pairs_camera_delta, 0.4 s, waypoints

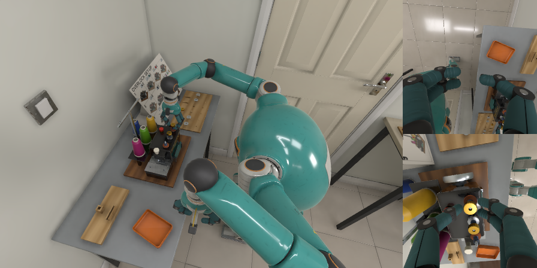R -143 -48 1011, -5 66 75, 94 27 -18, 27, tips 0 -22 146, 12 22 147, -12 22 147. L -13 240 594, -5 66 75, -97 -20 11, 30, tips 0 24 129, 12 -23 131, -12 -23 131. Base. Camera 918, 4 -66 -75

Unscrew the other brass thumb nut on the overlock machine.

R: position x=+1 y=-1 z=+2 rotation rx=-1.9 ry=+34.0 rz=+38.5 grip=+1 thumb thumb_x=+0 thumb_y=+0 thumb_z=+0 index index_x=+0 index_y=+0 index_z=+0 middle middle_x=+0 middle_y=+0 middle_z=+0 | L: position x=+0 y=+0 z=+0 grip=-1 thumb thumb_x=+0 thumb_y=+0 thumb_z=+0 index index_x=+0 index_y=+0 index_z=+0 middle middle_x=+0 middle_y=+0 middle_z=+0
